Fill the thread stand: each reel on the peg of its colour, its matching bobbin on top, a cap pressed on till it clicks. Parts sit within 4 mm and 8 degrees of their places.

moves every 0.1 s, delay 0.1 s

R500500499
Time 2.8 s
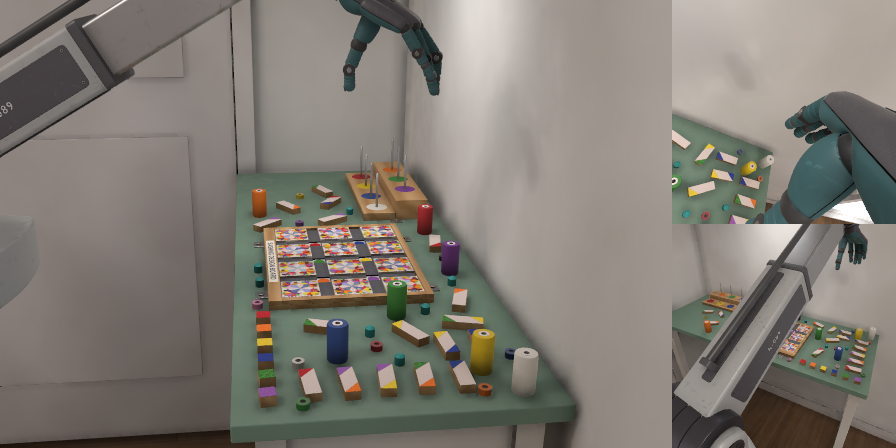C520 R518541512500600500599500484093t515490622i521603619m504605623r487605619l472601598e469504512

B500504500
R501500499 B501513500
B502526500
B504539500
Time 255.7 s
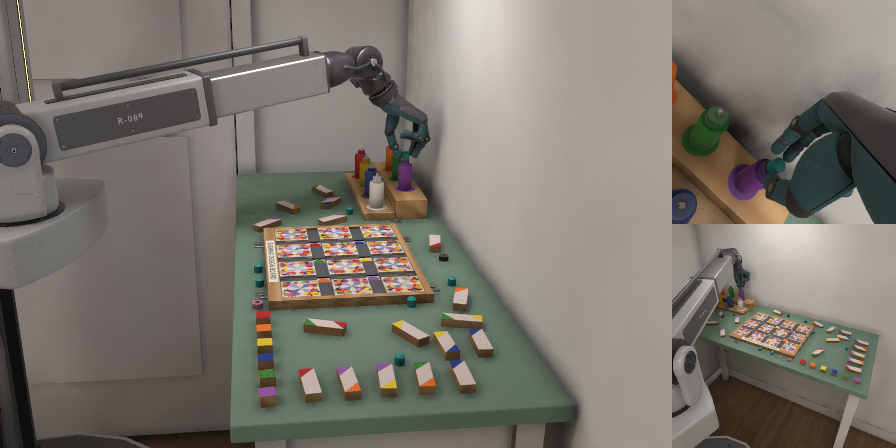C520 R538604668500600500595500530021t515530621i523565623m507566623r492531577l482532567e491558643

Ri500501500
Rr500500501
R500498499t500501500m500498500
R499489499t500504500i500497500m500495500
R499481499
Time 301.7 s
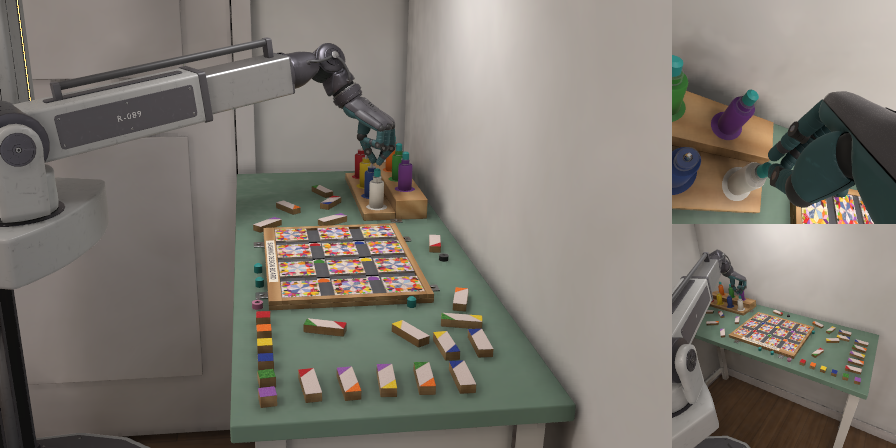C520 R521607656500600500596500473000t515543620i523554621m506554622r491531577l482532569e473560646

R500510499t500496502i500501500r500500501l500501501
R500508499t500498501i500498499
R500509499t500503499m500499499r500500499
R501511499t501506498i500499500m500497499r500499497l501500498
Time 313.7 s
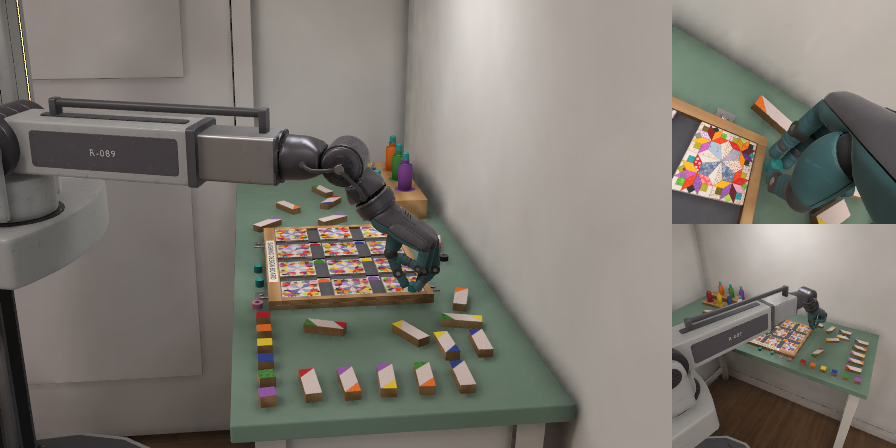C520 R531623544500600500599500485005t515537621i524559622m506556622r492529571l483531563e478572550

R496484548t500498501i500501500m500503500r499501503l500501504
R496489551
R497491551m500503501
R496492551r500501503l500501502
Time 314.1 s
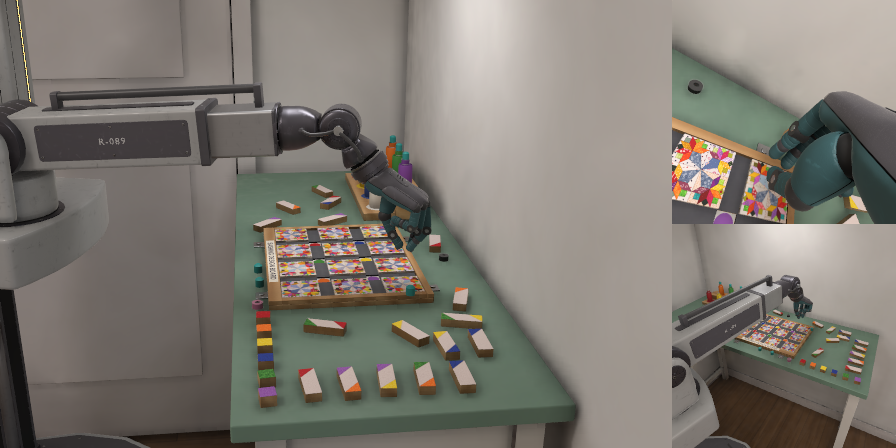C520 R529616566500600499599500486007t515536621i524559622m506558622r491530574l482531566e476568569

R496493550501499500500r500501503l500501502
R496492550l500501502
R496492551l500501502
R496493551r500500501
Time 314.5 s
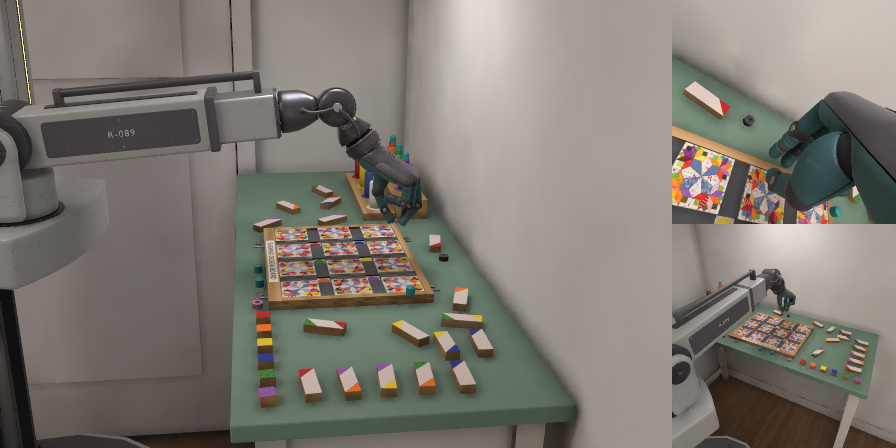C520 R527613586500600499599500486008t515536622i524559622m506559623r491531577l482532568e474565583

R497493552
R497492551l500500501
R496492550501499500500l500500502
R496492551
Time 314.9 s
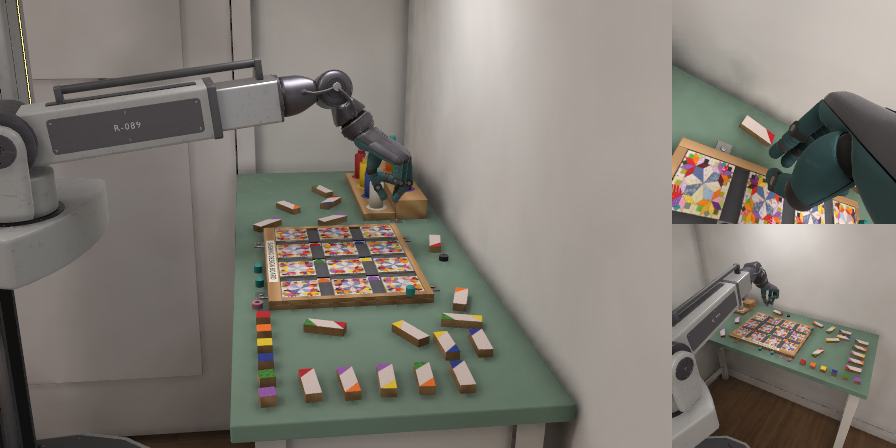C520 R525609612500600500599500486009t515536622i524559622m506559623r491531578l482533569e473562607

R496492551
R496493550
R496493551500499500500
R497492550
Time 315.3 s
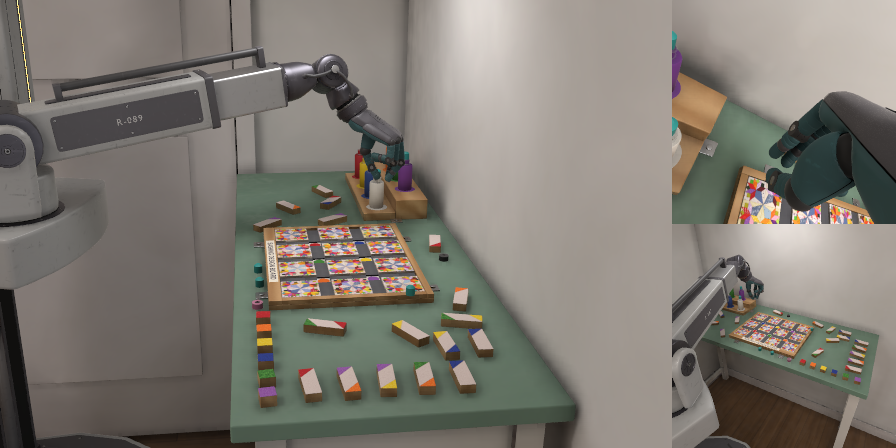C520 R523606636500600500599500487009t515536622i524559622m506559623r491531579l482533571e472559627

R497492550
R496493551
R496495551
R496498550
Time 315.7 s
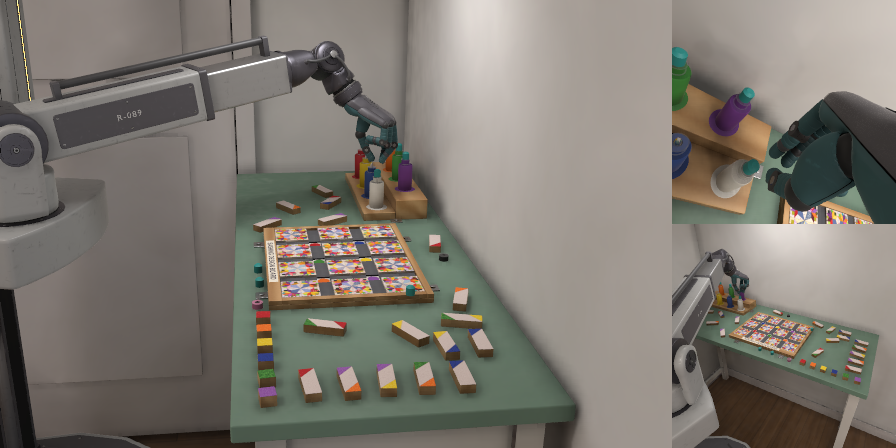C520 R521603659500600499599500488009t515536622i524559622m506559623r491531579l482533571e472556647

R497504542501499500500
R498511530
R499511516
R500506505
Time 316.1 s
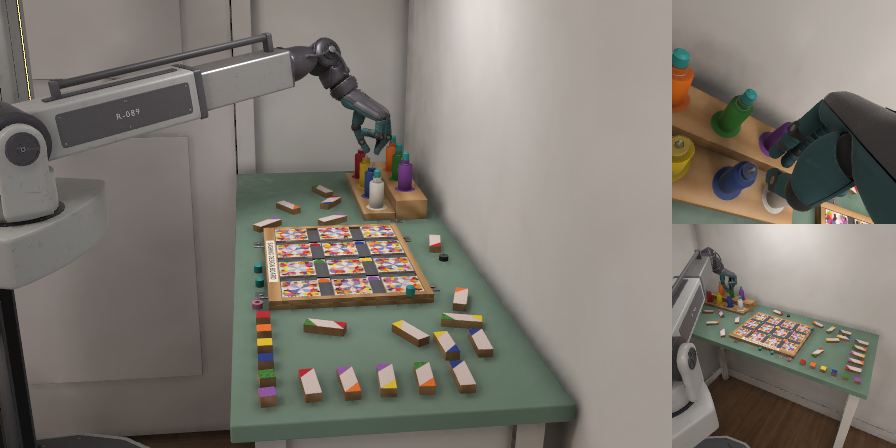C520 R519605675500600499599499488009t515536622i524559622m506559623r491531579l482533571e472558658

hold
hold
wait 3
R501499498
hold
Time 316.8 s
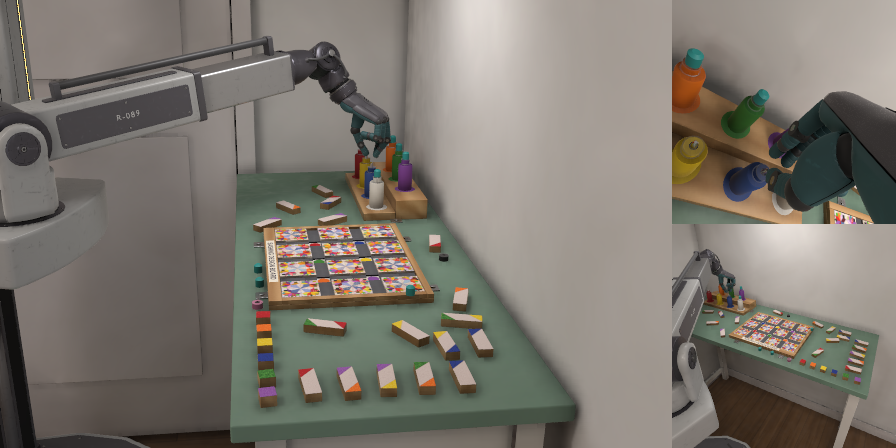C520 R519606676500600500599500488009t515536622i524559622m506559623r491531579l482533571e472559659

hold
hold
R502491492t500496501i500504501m500504500
R503484482500499501500t500493501i500507501m500507500
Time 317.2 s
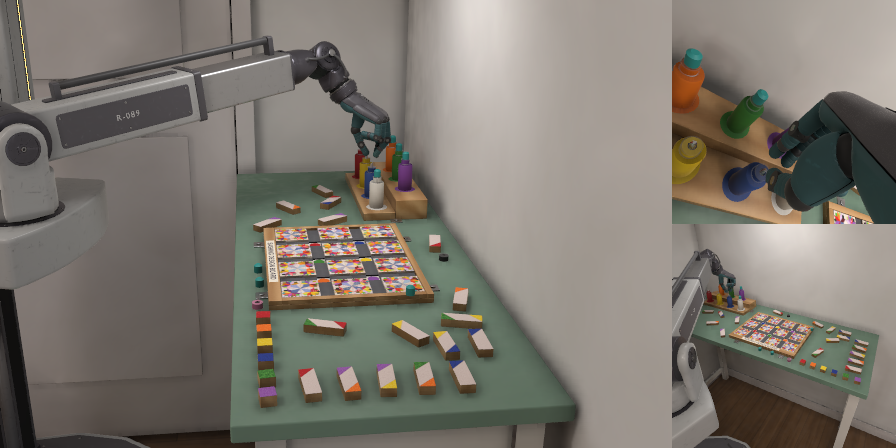C520 R520604675500600500599500488010t515535622i524560622m506560623r491531579l482533571e472558658

R503488467t500493500
R504495455500499500500i500504500
R504500449500498500500
R505504448500498500500
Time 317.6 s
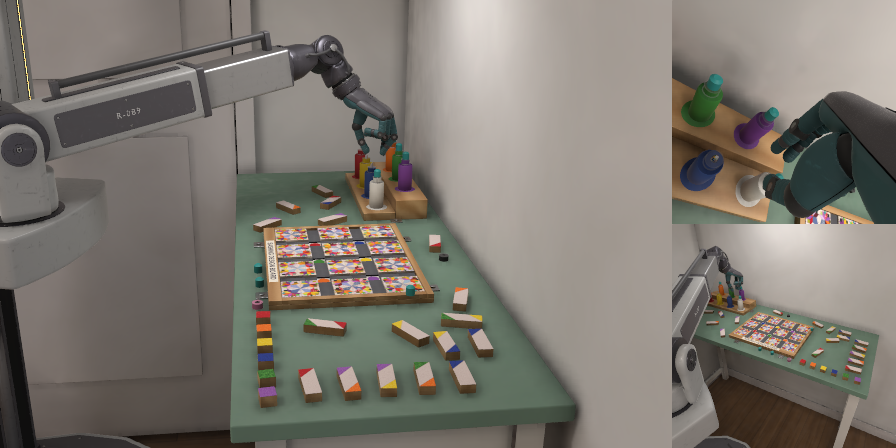C520 R521601657500600500600500491022t515529622i524566623m506566623r491531579l482533571e473555642

R505506448
R505507448500499500500
R504507448500498500500
R504507448500498500500
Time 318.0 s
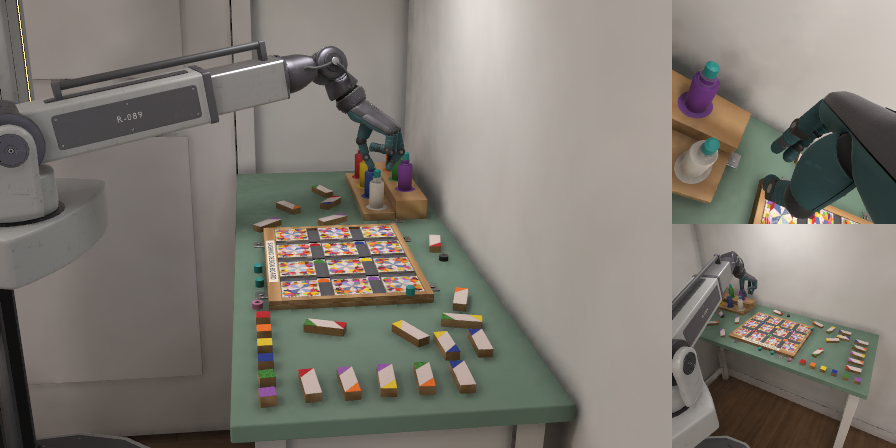C520 R523605634500600501600500493023t515529622i524566623m506566623r491531579l482533571e473558621

R505507448499498500500
R505507448
R505508448500499500500
R504508448500498500500
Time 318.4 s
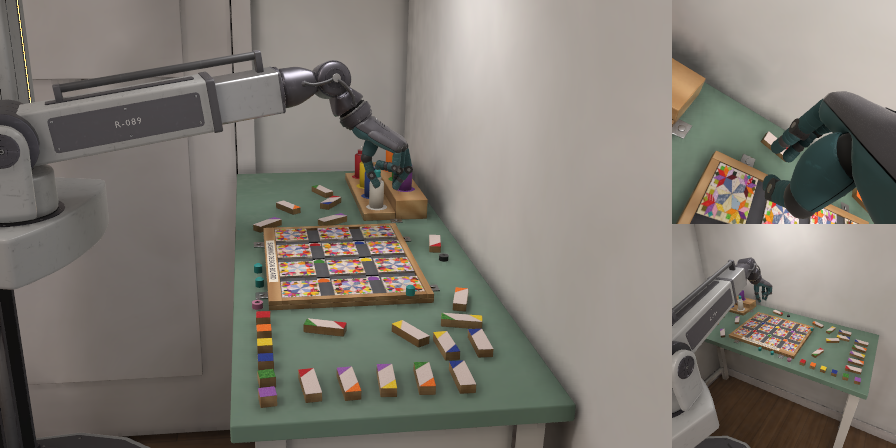C520 R525608612500600500600500496023t515529622i524566623m506566623r491531579l482533571e473561601

R504507448
R505507449500499500500
R505507448500498500500
R504507448499498500500
